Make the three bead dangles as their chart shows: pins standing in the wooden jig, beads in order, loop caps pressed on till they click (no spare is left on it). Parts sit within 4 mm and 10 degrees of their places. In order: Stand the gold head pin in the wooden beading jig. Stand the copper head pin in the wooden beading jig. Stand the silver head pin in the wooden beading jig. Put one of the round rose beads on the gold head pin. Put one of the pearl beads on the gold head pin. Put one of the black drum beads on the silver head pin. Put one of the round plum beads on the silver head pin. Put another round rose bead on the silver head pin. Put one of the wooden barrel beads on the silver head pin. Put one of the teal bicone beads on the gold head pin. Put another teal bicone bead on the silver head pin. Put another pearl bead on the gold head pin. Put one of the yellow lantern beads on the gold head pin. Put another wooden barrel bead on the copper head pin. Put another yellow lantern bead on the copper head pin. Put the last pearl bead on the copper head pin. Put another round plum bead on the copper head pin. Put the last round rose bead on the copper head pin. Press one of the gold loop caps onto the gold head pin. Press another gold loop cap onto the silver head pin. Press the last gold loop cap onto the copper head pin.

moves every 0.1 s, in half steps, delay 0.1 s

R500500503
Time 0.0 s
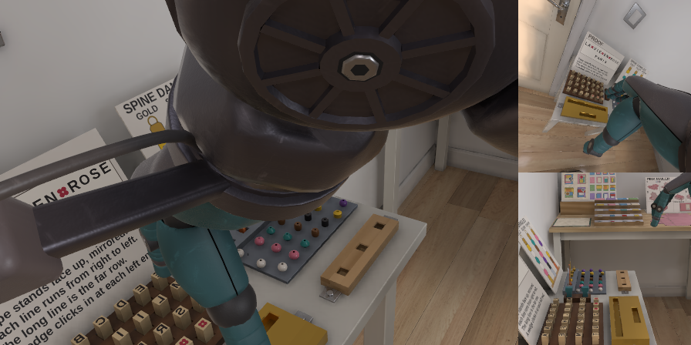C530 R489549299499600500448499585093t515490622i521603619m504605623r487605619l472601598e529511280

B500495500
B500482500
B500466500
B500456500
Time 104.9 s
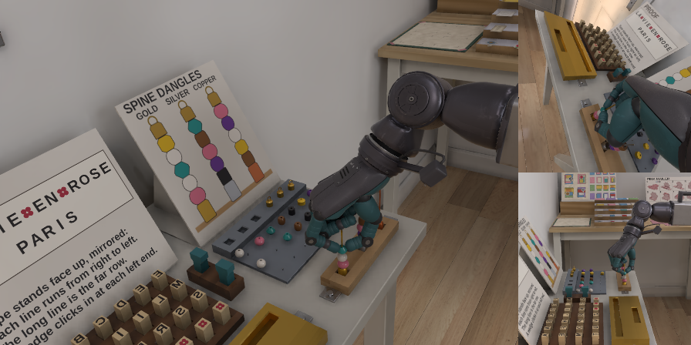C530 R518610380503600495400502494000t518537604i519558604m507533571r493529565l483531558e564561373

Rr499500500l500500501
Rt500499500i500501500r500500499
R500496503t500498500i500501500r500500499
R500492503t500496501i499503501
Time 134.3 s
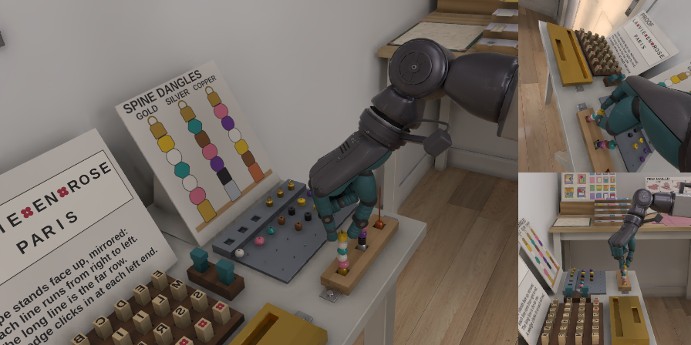C530 R519600379504600496400504493000t515536622i516566623m507532571r492529566l483531558e564553373

R501482502t500489500m500501506r499501507l499500505
R501474502m500500508r500501504l499501509
R501472502m500500506r500501503l500501505
R502472503i499500501m500501506r500501503l500501504
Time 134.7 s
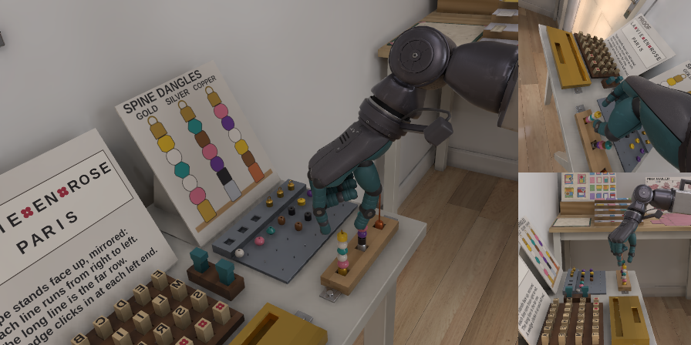C530 R519595379504600496400504493012t515526622i516573623m507533581r492530573l482531566e564549373

R502482503i499499501r499501503l500501502
Ri500498500m499501502r499501503l500501502
Ri500497500m499501502r500501503l500501502
Rm500501502r500500502
R499500506t500502500i500497500m500502502l501500503
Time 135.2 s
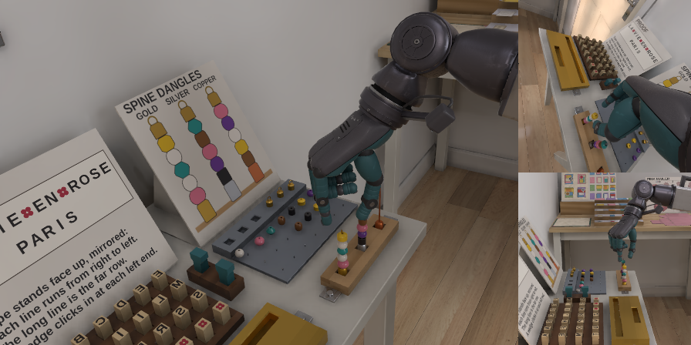C530 R519593379504600496400504493013t515525622i515571623m506534585r491531577l482533568e564547373

R489502526t500505500i500495500
R477508547t501508498i501490499m500501500r500500499l501500501
R467518567t500501500i500497500m500501501r500500499l500500501
R464530576t500502499i500497499
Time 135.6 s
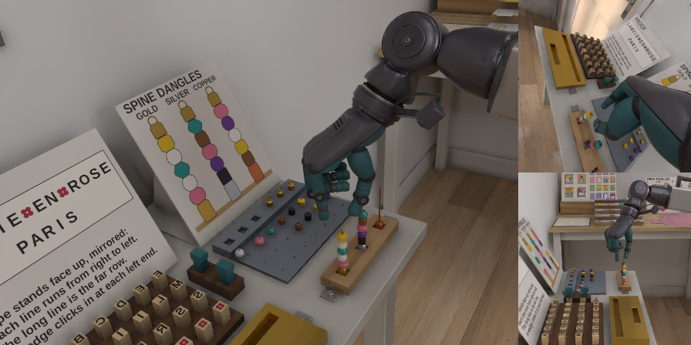C530 R515594385504600496400504493004t516531621i516564622m506536586r491531578l482532570e559548381

R464540579500500500500t499499501i499502500
R466548575
R468550571500502500500
R474548562
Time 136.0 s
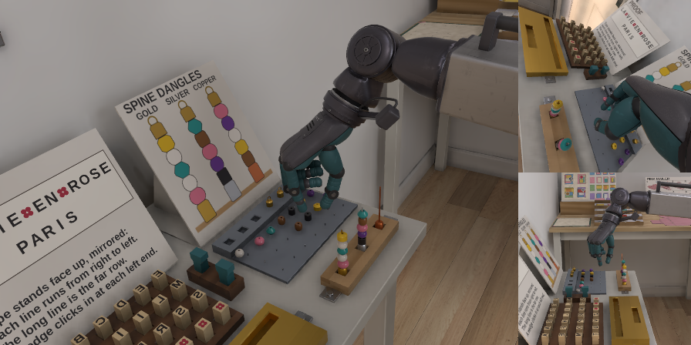C530 R508603401505600495400505492006t515530622i515565622m506537587r491531578l482532570e551556395

R482544543500500500500i500501500
R492538523
R497522510
hold
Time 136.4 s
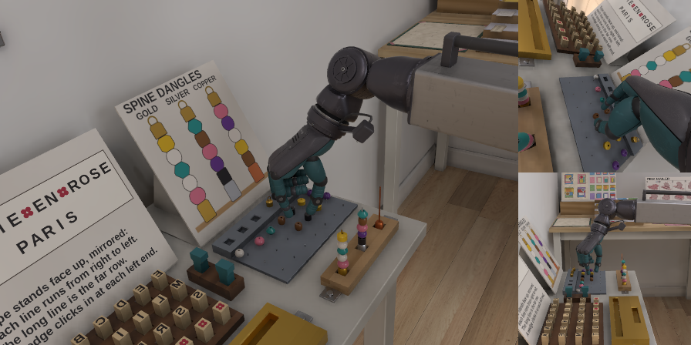C530 R504612409505600495400505492006t515530622i515566622m506537587r491531578l482532570e548562401

hold
hold
hold
R502512499
R502526499
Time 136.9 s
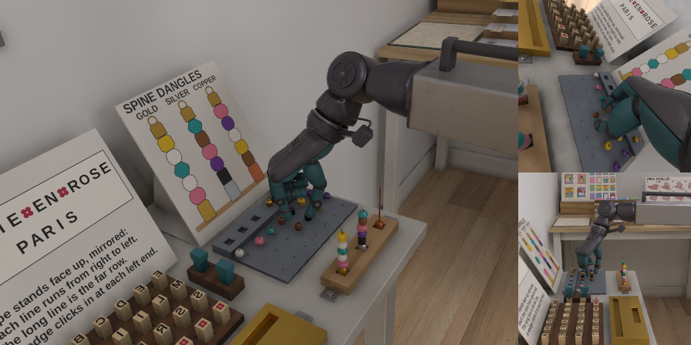C530 R504612409505600495400505493006t515530622i515566622m506537587r491531578l482532570e548563401

R502526499
R501518502
hold
hold
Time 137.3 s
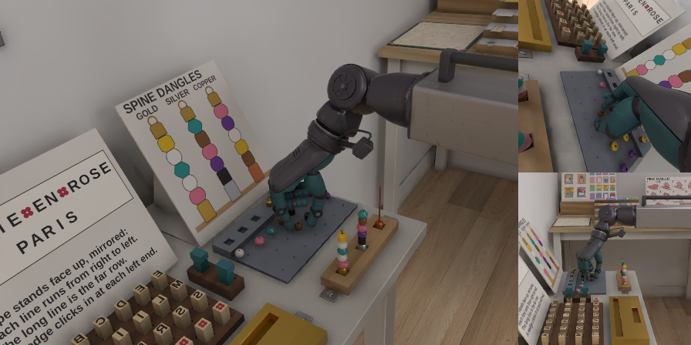C530 R504617408505600495400505493006t515530622i515566622m506537587r491531578l482532570e548566401

hold
Rt500504500i500502501
Rt500506500i500500501
Ri500499500
R501502502t500505500i500497500
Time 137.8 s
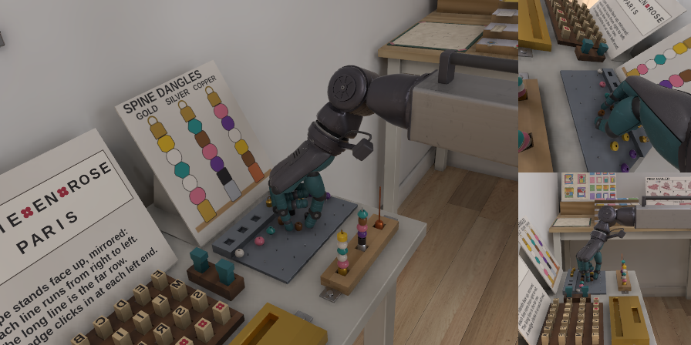C530 R504617408505600495400505493002t515534622i516566623m506537587r491531578l482532570e548567401

Rt500504500i500496500
Rt500505500
Rt500506499i501496499
Rt500506499i500501500
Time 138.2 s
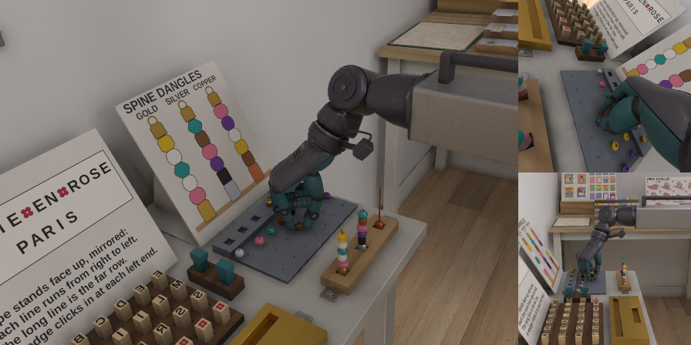C530 R504617408505600495400505493000t515537623i516563622m506537587r491531578l482532570e548567401

Rt500503499i500501500
Rt500506497i500496499m500499498l501500499
Rt501509496i501490498m500498496r500499496l501499496
Rm500498496l502499496
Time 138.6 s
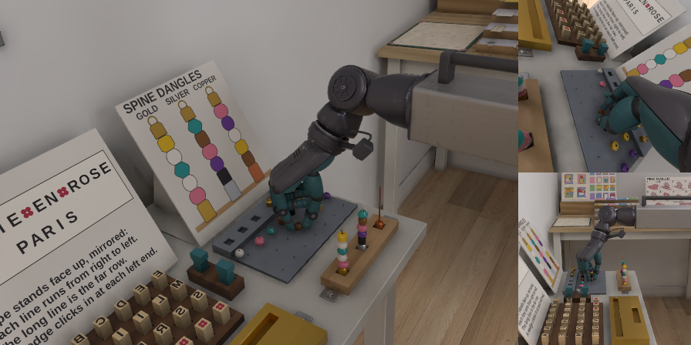C530 R504617408505600495400505493000t515539622i516563622m506536586r491531577l482532569e548567401

Rt501507497m500498496r500499496l502499496
Rm500498496r500499496l502500496
Rm500498496r500499496l501499496
R501500502m500498496r500499496l501499496
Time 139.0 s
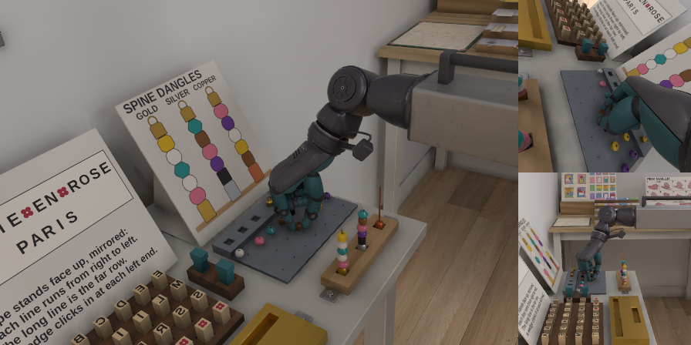C530 R504617408505600495400505493000t515539621i516562622m506534582r492530573l484531563e548567401

Ri501493499m500499496r500499496l500500497
R501496502m500499496r500499496
R501492502m501499496r500499496l500501498
R503478500t501507498m501499496r500499496l500501498
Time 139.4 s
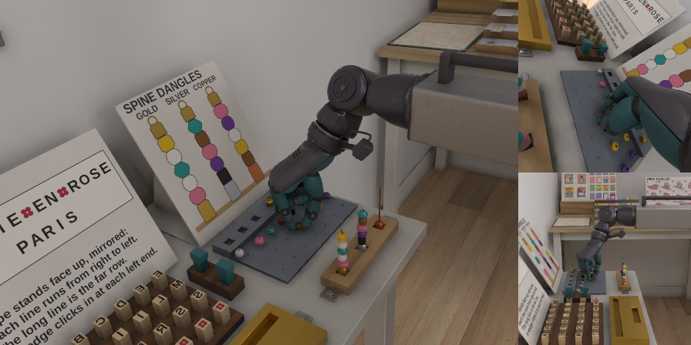C530 R504616408505600495400505493000t515539621i516561622m506533578r492529569l483531560e548566401

R506464501m500499496r500500496
R523452501
R546444498m500500496
R568438497
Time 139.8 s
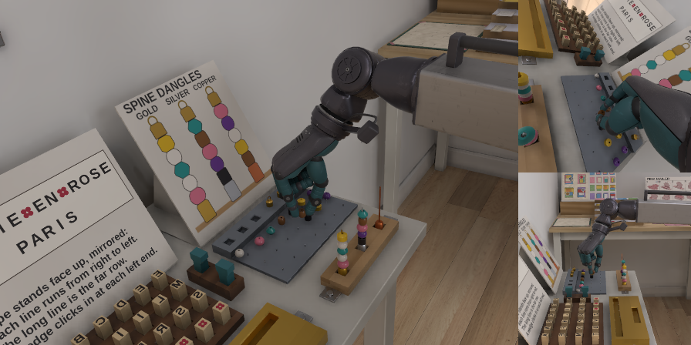C530 R509607408505600495400505493000t515538622i516561622m507532574r492529566l483531558e552559400

R579434496t502509497r500501498
R586440496
R588452494
R582468496
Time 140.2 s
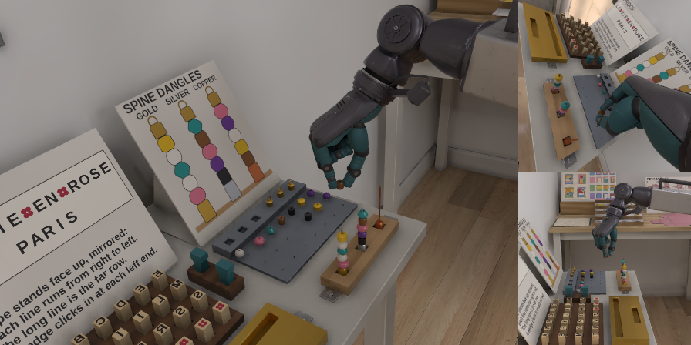C530 R526595407505600496400504493000t515538622i516561622m507533572r492529565l483531557e568549397

R569488499
R544500499
R521502502
hold
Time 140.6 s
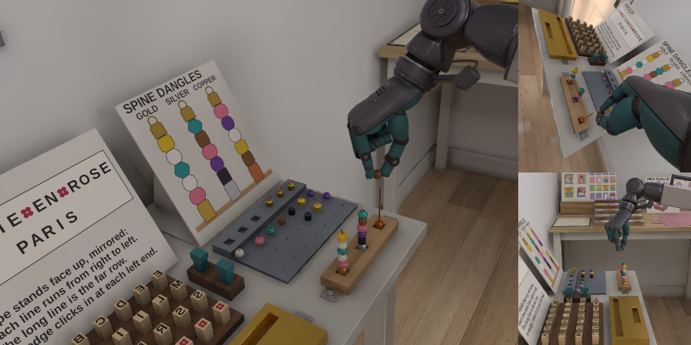C530 R536594406505600495400504493000t515538622i516561622m507533572r492529565l483531557e577547396

hold
hold
R501502494500500497500
R502504489502500496500
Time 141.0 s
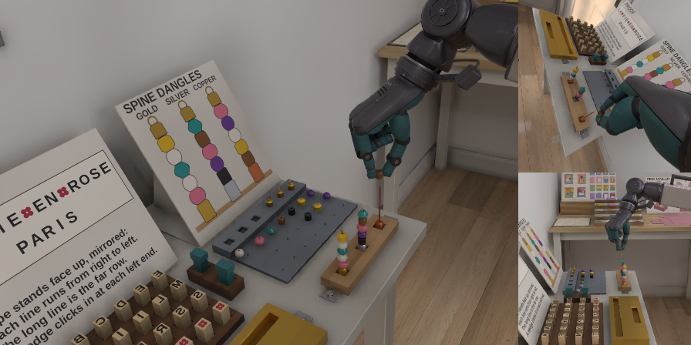C530 R536594406506600495400505493000t515538622i516561622m507533572r492529565l483531557e577547396

R504504485501500494500
R503504488501500494500
R501506494502500496500
R498508501
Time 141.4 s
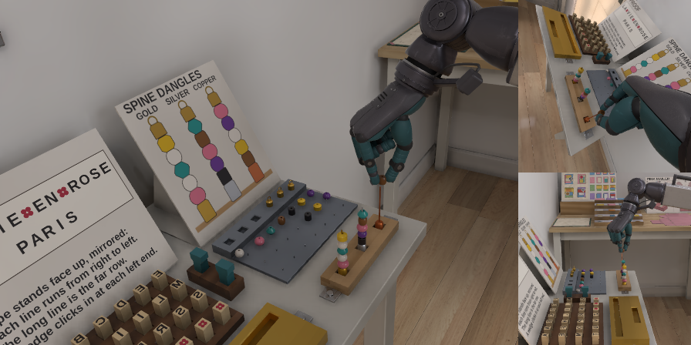C530 R536595403509600497401509493000t515538622i516561622m507533572r492529565l483531557e576547393

R496508505
R496508505
R500510503
R503514500
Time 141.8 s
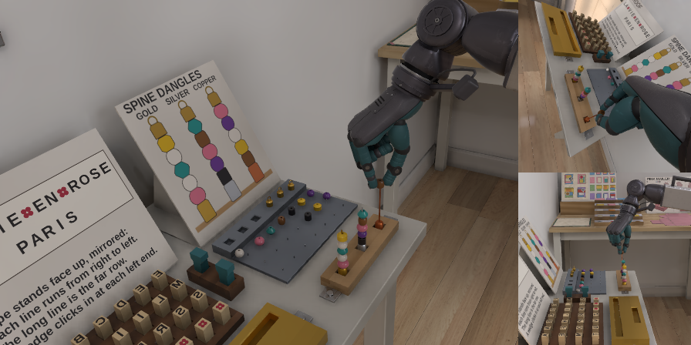C530 R536597404509600497401509493000t515538622i516561622m507533572r492529565l483531557e575549393

R503526500
R501540502
R501548502
R501548502
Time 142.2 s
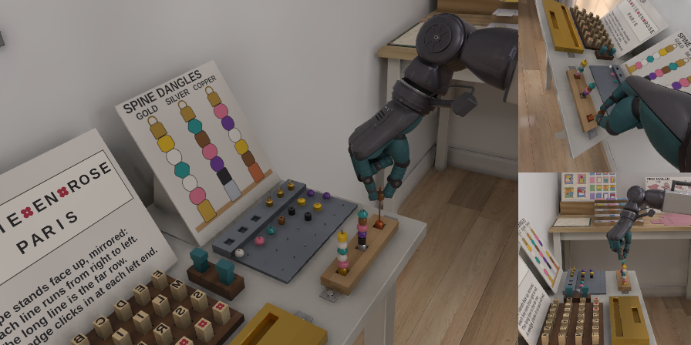C530 R536604403509600497401509493000t515538622i516561622m507533572r492529565l483531557e575555393

R501544502
R501538502
R501524502
hold
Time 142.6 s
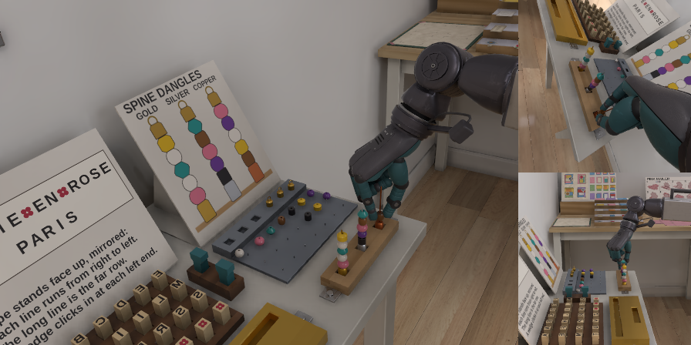C530 R536612403509600497401509493000t515538622i516561622m507533572r492529565l483531557e575562393

hold
hold
Rt501504499i500497500
R500502503t500501500i500499500r500500501
Rt500499500i500501500r500499500
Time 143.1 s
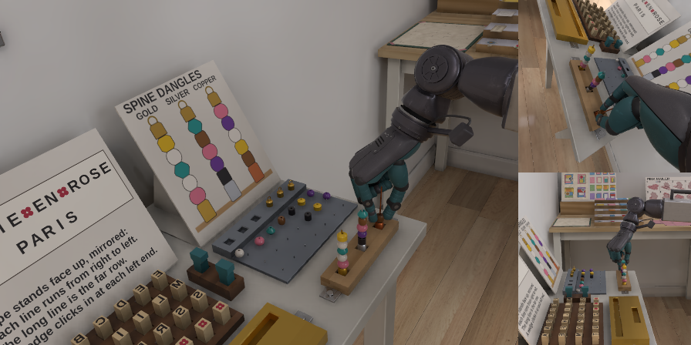C530 R536612403509600497401509493000t515538622i516561622m507533572r492529565l483531557e575562393

Rr500500499
Rt500499499i500501500r500500499
R501498502i500501500
R501494502t500495500i499505501m500500501r500500501
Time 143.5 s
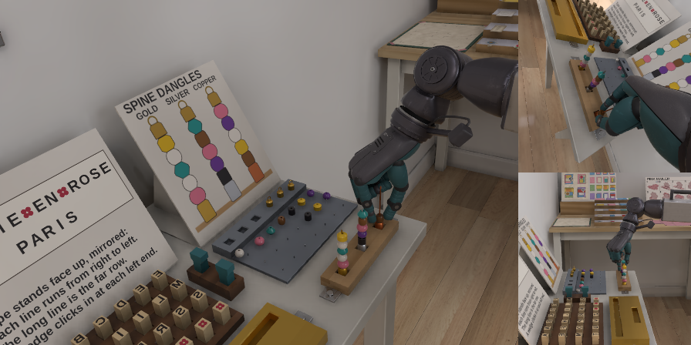C530 R536612404509600497401509493000t515536622i516562622m507533572r492529566l483531558e575562393

R501486502t500491500i499508501m500500506r500500504l500500502
R501472502t500490500i499508500m500500507r500499506l500499506
R501456502i500504500m500500507r499502509l499501510
R501438502i500501500m499503508r499502508l499501509
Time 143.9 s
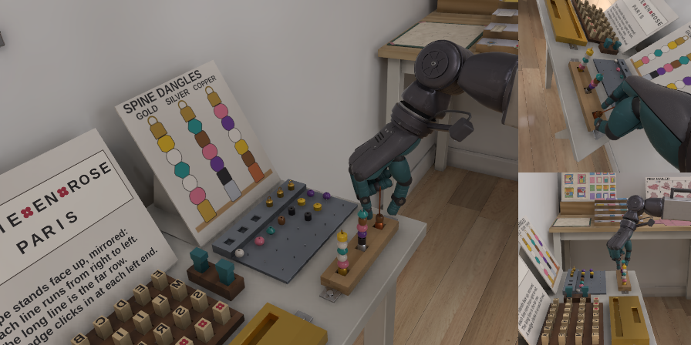C530 R536608403509600497401509493009t515527622i515570623m507533578r492528570l483531561e575557393

R501430502r499501503l500500505
R500438503m499503505r500501502l500501504
R500454503m500501503r500501501
R500476503m500501502
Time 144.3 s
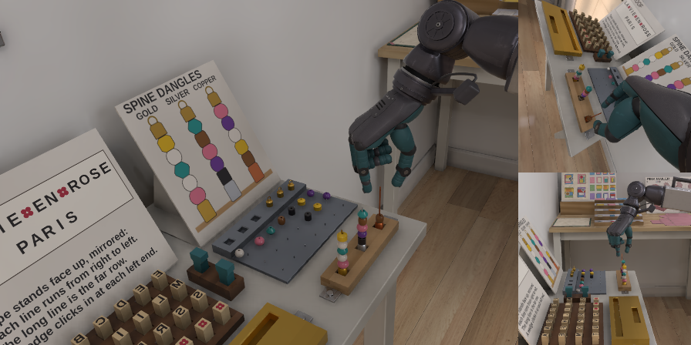C530 R536595403509600497401509493013t515525622i515570623m506536585r491531577l482532569e575547393

R501492502
hold
Rm500500501
R496502505t500501500i500497500
R477506522498500501500t500504500i500495499
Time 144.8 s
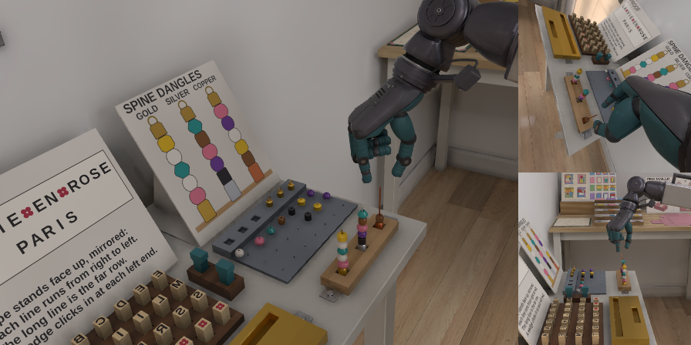C530 R536593403509600497401509493013t515525622i515570623m506536586r491531578l482532570e575546393

R454514539500500503500t501507499i501491499m500500499
R438532554498500504500t500500501i500499500m500500499
R429548558498500504500t500499500i500501500m500501500
R430558560499500506500t501511497i501492498m500499498r500499498l501500499
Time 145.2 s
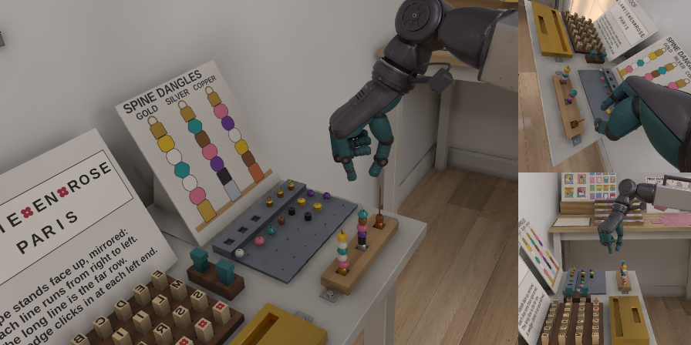C530 R528596410508600496401508493005t515530621i516564622m506536586r491531578l482532570e568549400

R438562554t500501500i500501500m500500501r500499500l500500501
R459558538500502503500t500505499i500497500m500499499r500500499l501500500
R476548521500502503500t501508497i501492498m500499496r500499496l501499497
R492528509t502515494i503484496m500498496
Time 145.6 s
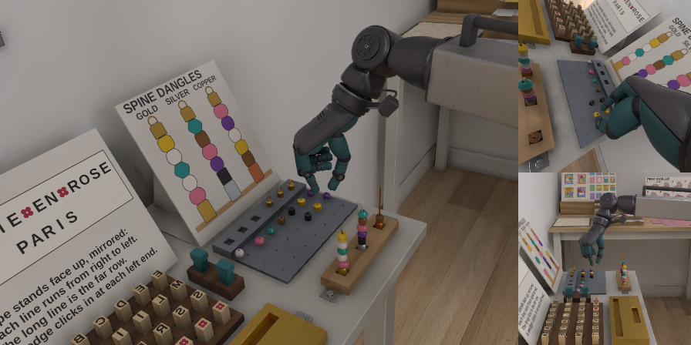C530 R515609420506600495400506493001t515533621i516563622m506536586r491531578l482532570e556559411

Rt499494502i499506501m500501502r500500501l500500502
Rt499489504l500501502
Ri498511502l500501502
Rl500501502
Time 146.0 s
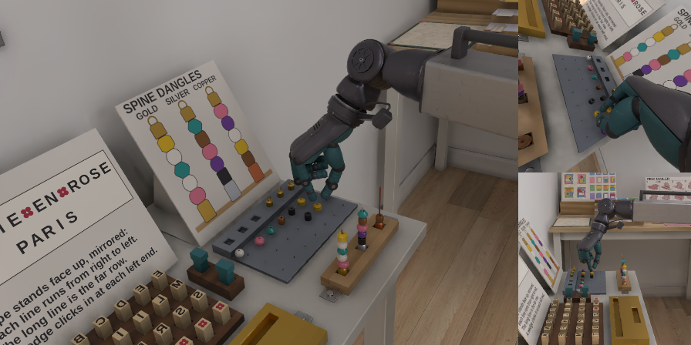C530 R513612421505600495400505493000t515534621i516562622m506536586r492531577l482532569e555563412

hold
R500506500t500499500
R500518500
R499524498
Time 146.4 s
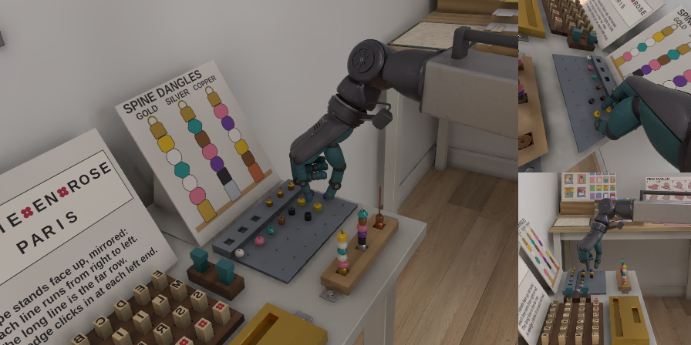C530 R513613421505600495400505493006t515530622i515565623m506537587r492531579l482532570e555564412

R500522500
R500514500
R501506502
hold
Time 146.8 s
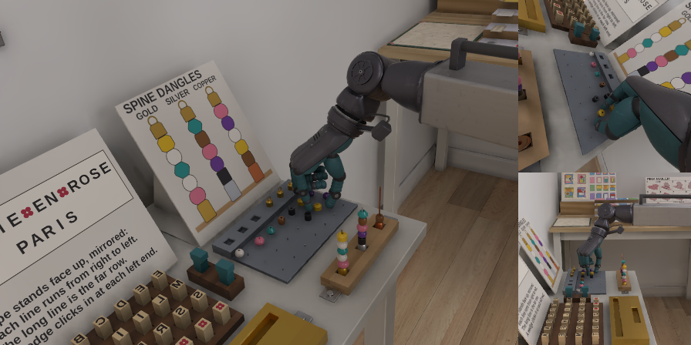C530 R513617421505600495400505493006t515530622i515565623m506537587r492531579l482532570e555567411

hold
Rt500504500i500499500
Rt500505500i500498500
Rt500505500
Rt500505500i501496499
Ri501495499
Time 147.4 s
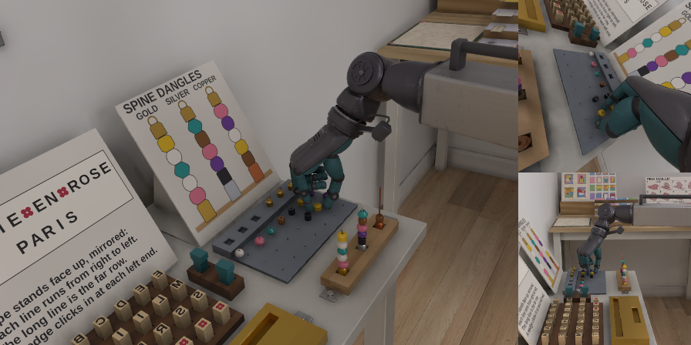C530 R513617421505600495400505493002t515534622i515565623m506537587r492531579l482532570e555567411

Rt500504500i501497500
Rt500502499i499503501r500500499
Rt501506497i500498499m500499497r500499497l501499498
Rt500507497i500495499m500498496r500499496l501499496
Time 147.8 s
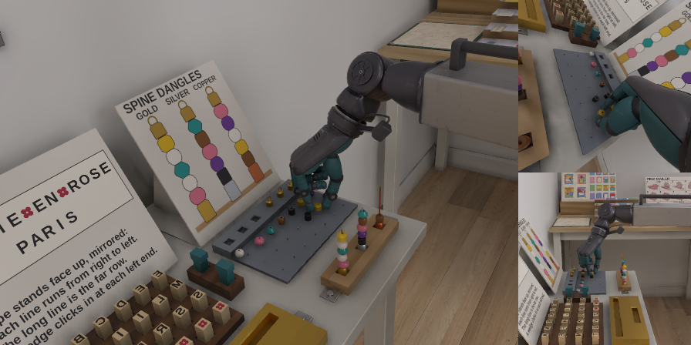C530 R513617421505600495400505493000t515537622i516564623m506537587r492531578l482532570e555567411

Rt501507498i501493499m500498496r500499496l502499496
Rt500505499m500498496r500499496l502499496
Rm500498496r500499496l501500496
Rt501508498i501492499m500498496r500499496l501499496
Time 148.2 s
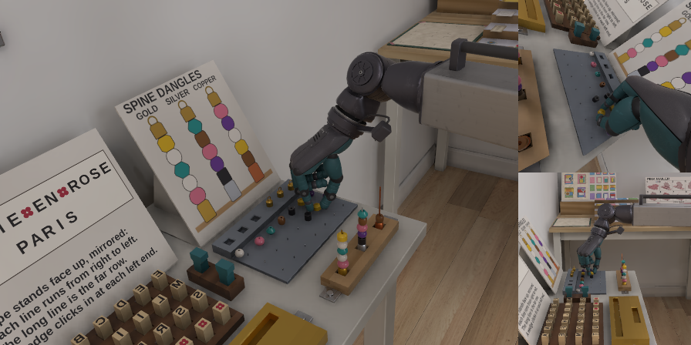C530 R513617421505600495400505493000t515538621i516563622m506534582r492530574l483531565e555567411

Rm501499496r500499496l501499496
Rm501499496r500499496l501500497
R501498502t501509497m500499496r500499496
R501492502m500499496r500499496l500501498
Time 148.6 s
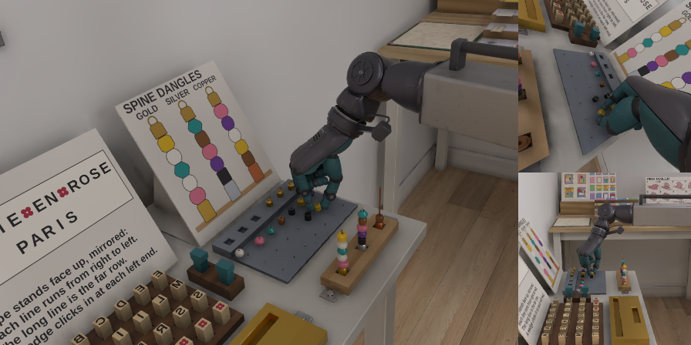C530 R513617421505600495400505493000t515539622i516562622m507533578r492529570l484530560e555567411

R503482500m500499496r500500496
R503468500
R512456493m500500497
R530448483
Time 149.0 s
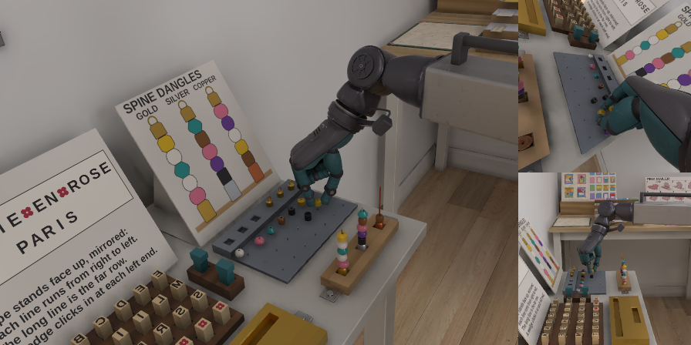C530 R513612421505600495400505493000t515538622i516562622m507532574r492528567l483531558e556561411

R547442473
R557434465t502509497m500500499r500500497
R563438461
R566450458
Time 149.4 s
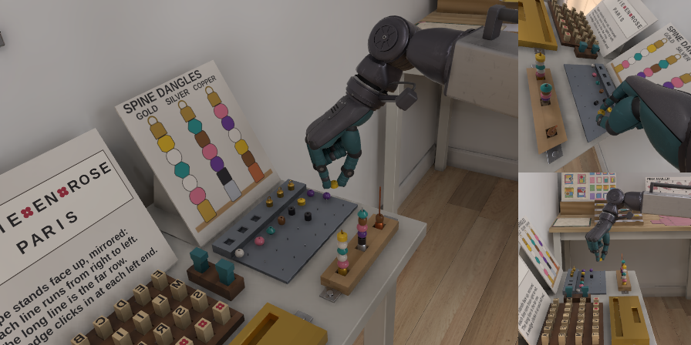C530 R522601415505600496400505493000t515539622i516562622m507532572r492528566l483531558e564554405

R561468462
R552486469
R533496481
R516500491
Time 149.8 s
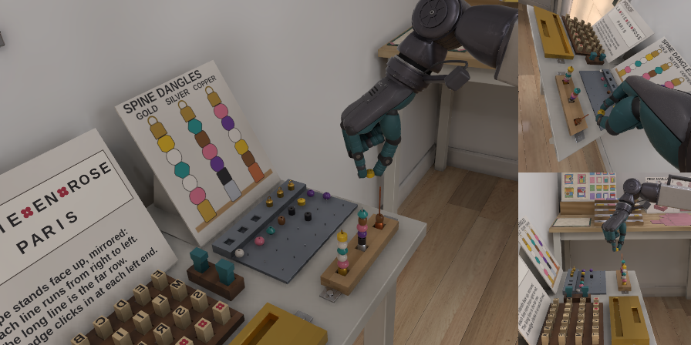C530 R535594407505600496400505494000t515539622i516562622m507532572r492528565l483531558e577548396

hold
hold
R500500503500498500500
hold
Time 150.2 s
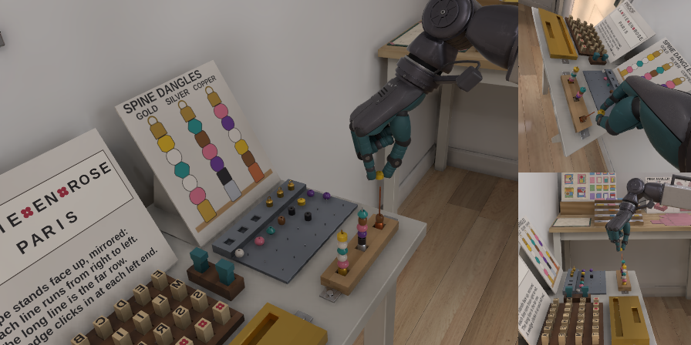C530 R536594406505600495400505493000t515539622i516562622m507532572r492528565l483531558e577548396

hold
R503502498
R506502491500500503500
R508502487501500504500
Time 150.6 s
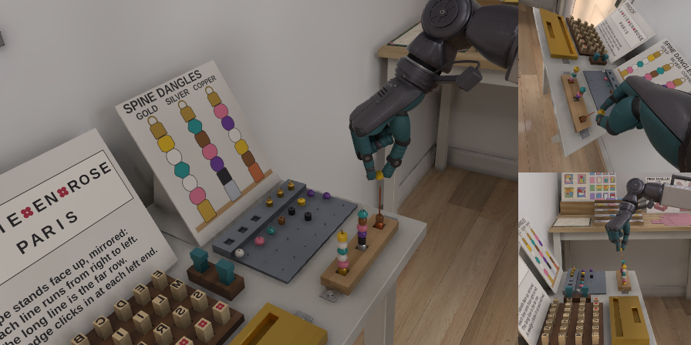C530 R536594406505600496400505493000t515539622i516562622m507532572r492528565l483531558e577548396

R506504488502500503500
R501506494
R496508501
R496508505
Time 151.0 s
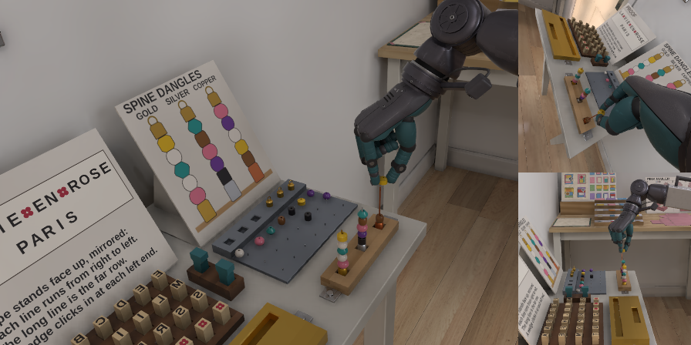C530 R537595403503600497400503493000t515539622i516562622m507532572r492528565l483531558e579549393

R496508505
R500510503
R501514502
R503522500
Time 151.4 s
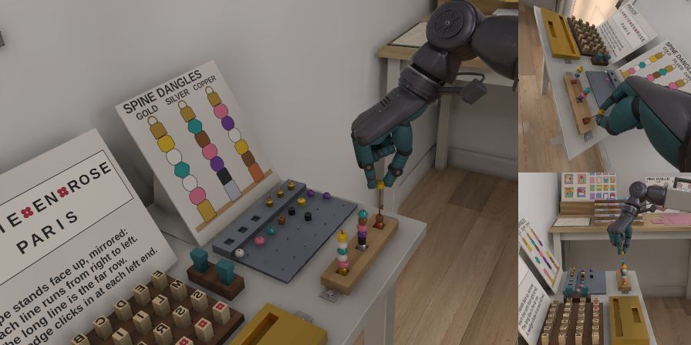C530 R536597403503600497400503493000t515539622i516562622m507532572r492528565l483531558e578551393

R501532502
R501538502
R501538502
R501534502
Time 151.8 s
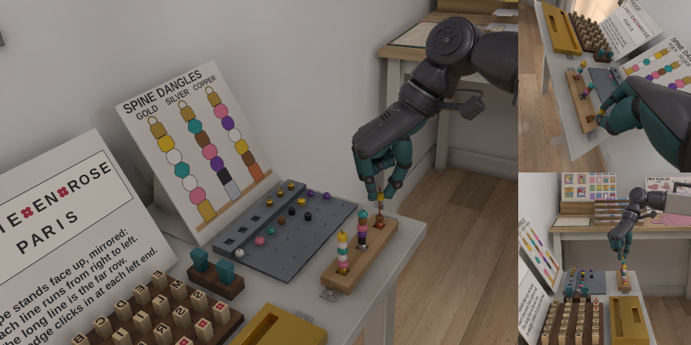C530 R536603403503600496400503492000t515539622i516562622m507532572r492528565l483531558e578555393

R501528502
R501518502
hold
hold
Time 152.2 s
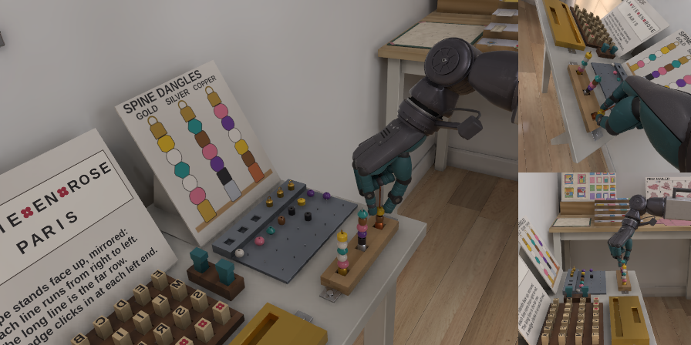C530 R536609403503600497400503493000t515539622i516562622m507532572r492528565l483531558e578561393

hold
R501500502t501505498i500497499r500500499
R501502502t501500500i500501500r500500501l500500501
Rt500499500r499500500l500500499
Rt500499500r500500499l501500500
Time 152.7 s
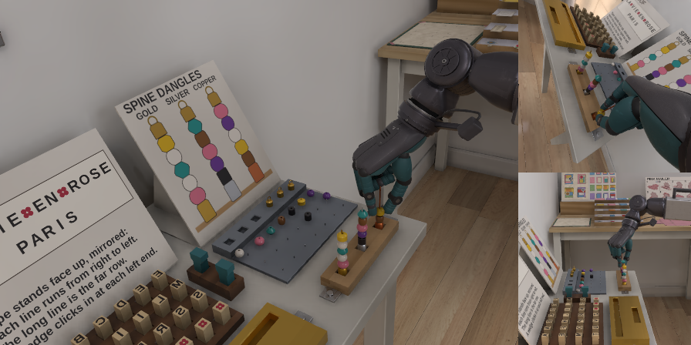C530 R536609403503600497400503493000t515538622i516563622m507532572r492528566l483531558e579561393

Rt500499500i500501500r500500499l501500500
R501498502t500499500
R501492502t500495500i499505501m500500501r500500501l500500501
R501480502t500490500i499508501m500500506r500500503l499500504
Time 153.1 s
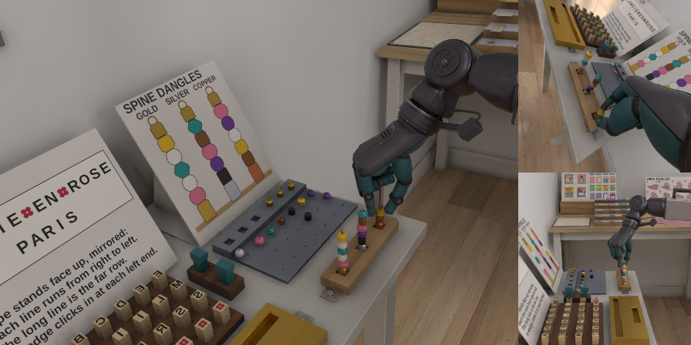C530 R536609403503600497400503493000t515536622i516564623m507532572r492528566l483531557e579561393

R500456503t500490500m500500507r499502508l499500505
R500436503i500503500m500503510l499501509
R501434502i500499500r499502507
R501444502498500501500i500499500m499503506r500501505l500501506
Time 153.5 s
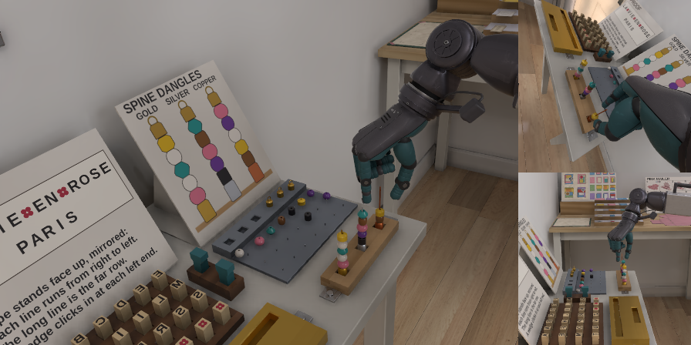C530 R536599404503600497400503493011t515526622i515571623m507534581r492530573l482531565e578551393

R501466502r500501503l500501502
Rm500501503l500501502
R500500503500500500500l500500503
hold
